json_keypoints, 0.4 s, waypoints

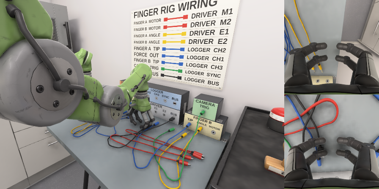R 547 -9 5, 0 0 -100, 8 100 0, 25, tips 18 -21 131, 18 20 130, -18 19 130, -18 -19 130. L 465 311 60, 0 0 -100, 1 100 0, 21, tips 18 18 131, 18 -19 130, -18 -18 131, -18 18 131. Base. Camera 86 -402 370, 73 61 -32, 65 -76 1
{"right": {"points": [546.6, -8.7, 124.7, 545.1, -31.7, 4.8, 548.7, 13.3, 4.6], "thumb": [18.1, -21.0, 131.3], "index": [18.4, 20.1, 130.4], "middle": [-18.4, 18.8, 130.4], "ring": [-18.4, -19.0, 129.9]}, "left": {"points": [465.7, 311.0, 180.1, 465.5, 331.6, 60.1, 465.2, 290.6, 60.1], "thumb": [18.5, 18.4, 130.9], "index": [18.4, -18.6, 130.4], "middle": [-18.4, -17.9, 130.6], "ring": [-18.4, 17.8, 130.6]}, "base": [0.0, 0.0, 0.000]}

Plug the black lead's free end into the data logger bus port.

{"right": {"points": [546.5, -9.0, 124.2, 545.0, -32.1, 4.3, 548.6, 13.2, 4.1], "thumb": [18.2, -20.4, 130.4], "index": [18.4, 20.3, 130.5], "middle": [-18.4, 20.9, 130.5], "ring": [-18.4, -24.4, 130.9]}, "left": {"points": [465.9, 311.1, 179.9, 465.7, 331.8, 59.9, 465.4, 290.6, 59.8], "index": [18.4, -18.5, 130.5], "middle": [-18.4, -17.8, 130.7], "ring": [-18.4, 17.7, 130.6]}, "base": [-0.1, 0.0, 0.000]}
